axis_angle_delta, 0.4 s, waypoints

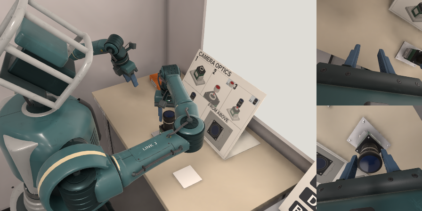R 465 75 121, 0 0 -100, -82 58 0, 57. L 414 314 182, 32 7 -95, 23 -97 1, 44. Base. Camera 17 -680 854, 37 70 -60, 88 -48 -2

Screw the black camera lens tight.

right position: 0.0 0.0 0.0; rotation: 0.00 0.00 -1.00 15.5; gripper: 3.9
base: 0.0 0.0 0.0
